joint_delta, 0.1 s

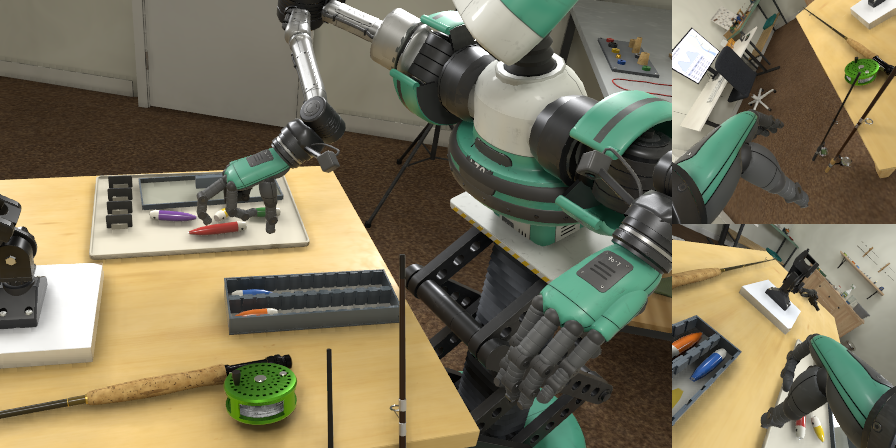R joints 134 58 -129 139 -141 73 -78, 488 -175 823, 18 -4 -98, 97 -16 18, 57, tips 15 -9 124, 19 29 90, 4 97 119, -10 38 59, -21 38 54. L joints 100 117 -62 134 96 -70 20, 387 400 968, 0 1 -100, -100 0 0, 96, tips 15 12 123, 21 -106 124, 4 -106 125, -13 -107 122, -28 -104 102. Torso joints 141. Base. Camera 867 733 1428, -45 -73 -52, -87 48 9

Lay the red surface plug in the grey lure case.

R479677530491551419274503t500500500i500501495m500506502r500500499l500500500 L501500502499501498499500 T499 B500500500
